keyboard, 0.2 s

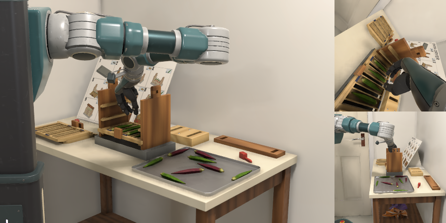R -120 433 1693, 31 94 14, -67 11 73, 21, tips 15 29 125, 24 65 125, 7 65 125, -10 41 63, -21 39 57. Base. Camera 1342, 0 25 97, 100 0 0

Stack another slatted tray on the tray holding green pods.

> a13 r44 s22 e11 j1 x1 ring 0 0 1 little 0 0 1
